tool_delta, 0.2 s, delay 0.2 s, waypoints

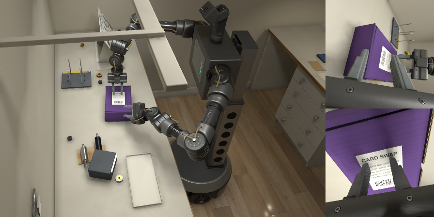R -181 1251 1434, 3 96 -27, 99 0 11, 36. L -113 1207 1234, -75 40 53, -4 -82 57, 40. Base. Camera 1341, 5 69 72, 100 -7 0

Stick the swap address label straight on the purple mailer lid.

R478500512500500500500 L500499500500500500500 B500500500
